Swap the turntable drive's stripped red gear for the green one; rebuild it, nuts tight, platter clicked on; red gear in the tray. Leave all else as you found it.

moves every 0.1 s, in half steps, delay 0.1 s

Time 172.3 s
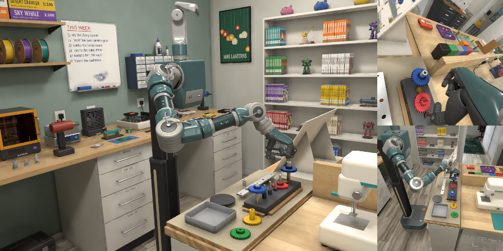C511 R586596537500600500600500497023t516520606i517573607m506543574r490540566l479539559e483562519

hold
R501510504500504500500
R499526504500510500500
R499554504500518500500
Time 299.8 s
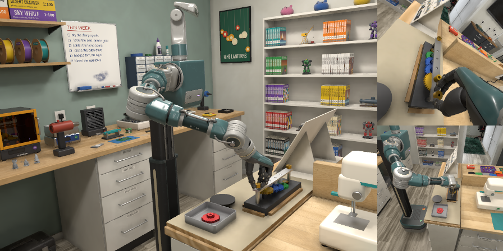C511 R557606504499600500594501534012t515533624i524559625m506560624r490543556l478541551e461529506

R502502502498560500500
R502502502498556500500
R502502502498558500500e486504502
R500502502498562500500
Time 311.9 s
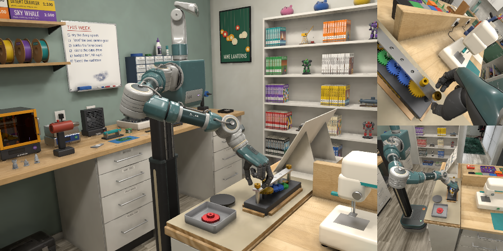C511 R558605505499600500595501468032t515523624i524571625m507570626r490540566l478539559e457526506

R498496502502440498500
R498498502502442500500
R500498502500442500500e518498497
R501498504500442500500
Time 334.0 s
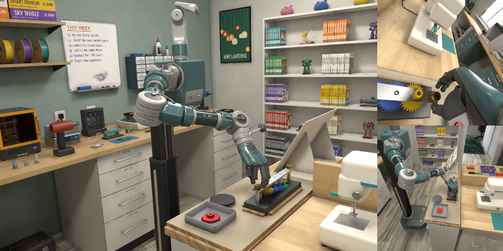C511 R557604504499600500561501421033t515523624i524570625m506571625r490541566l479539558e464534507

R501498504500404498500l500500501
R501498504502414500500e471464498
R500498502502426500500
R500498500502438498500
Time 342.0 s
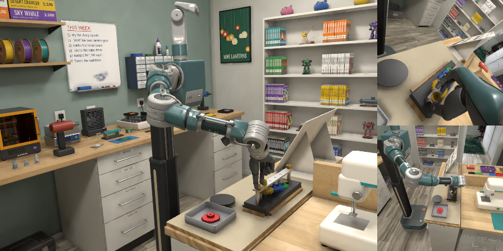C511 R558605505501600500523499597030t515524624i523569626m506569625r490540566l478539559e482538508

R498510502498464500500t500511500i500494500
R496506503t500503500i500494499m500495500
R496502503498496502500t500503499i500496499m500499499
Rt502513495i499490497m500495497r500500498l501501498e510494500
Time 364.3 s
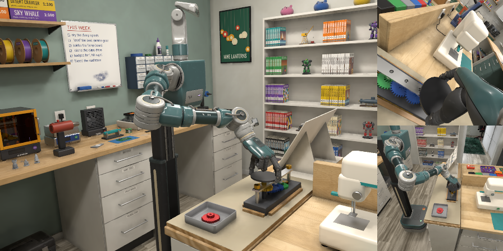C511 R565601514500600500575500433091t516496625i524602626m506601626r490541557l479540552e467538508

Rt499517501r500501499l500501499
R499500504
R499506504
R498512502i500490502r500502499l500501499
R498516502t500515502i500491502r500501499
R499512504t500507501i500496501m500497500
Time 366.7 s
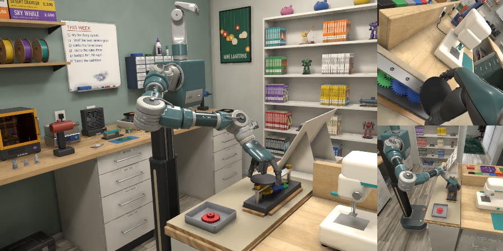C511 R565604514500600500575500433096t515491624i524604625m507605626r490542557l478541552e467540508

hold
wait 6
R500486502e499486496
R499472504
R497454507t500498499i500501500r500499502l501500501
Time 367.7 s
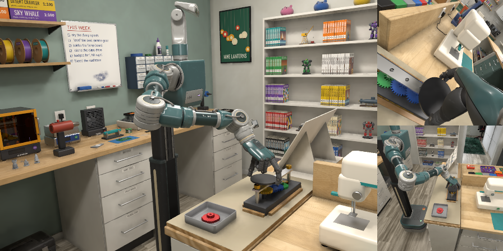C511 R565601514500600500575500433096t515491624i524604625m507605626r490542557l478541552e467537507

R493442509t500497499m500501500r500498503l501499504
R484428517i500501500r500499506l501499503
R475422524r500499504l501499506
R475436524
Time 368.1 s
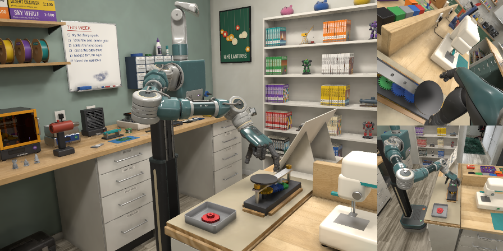C511 R562587517500600500575500433096t515488623i524605624m507605626r490540562l479540556e464532506

R483458519m500501499r500500502
R492480511r500500502l500500502
Rr500500502
Rr500500502
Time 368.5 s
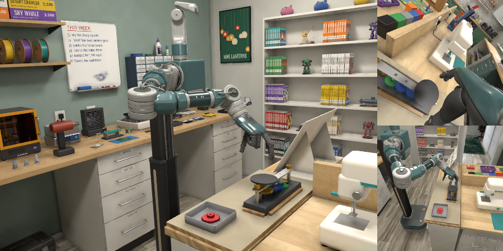C511 R559581519500600500575500433096t515488623i524605624m507606625r490540564l479539559e463530506

hold
hold
hold
hold
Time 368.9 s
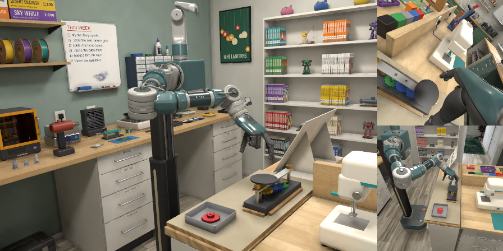C511 R559581519500600500575500433096t515488623i524605624m507606625r490540565l479539560e463530506

hold
hold
hold
hold
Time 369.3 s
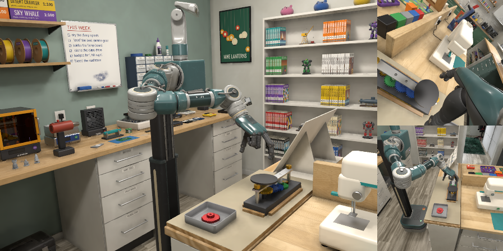C511 R559581519500600500575500433096t515488623i524605624m507606625r490540565l479539560e463530506

hold
hold
hold
hold
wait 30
done
